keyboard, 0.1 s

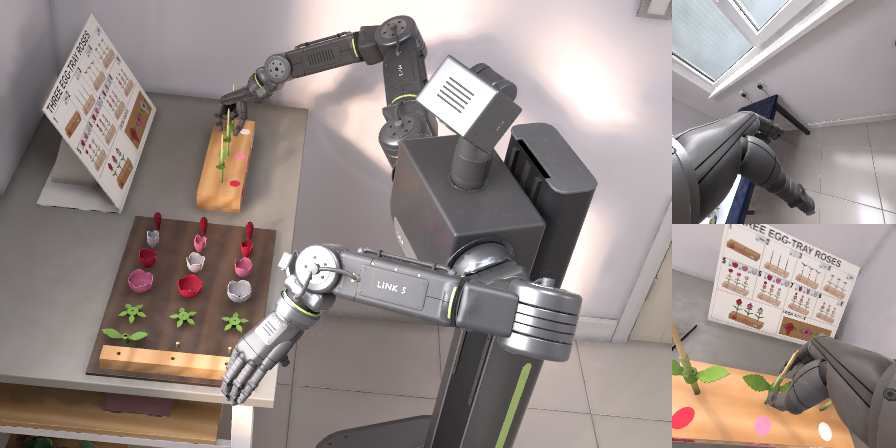R -128 1281 1811, -13 94 -32, -93 0 36, 15, tips 13 20 104, 13 59 106, 5 37 62, -9 34 54, -18 34 49. L -12 1049 878, 0 100 0, 80 0 60, 81, tips 13 10 103, 18 -89 104, 3 -90 105, -11 -90 102, -24 -88 86. Base. Camera 1402, 6 65 76, 100 -10 0

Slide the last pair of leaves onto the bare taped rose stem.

R> d1 r15 x1
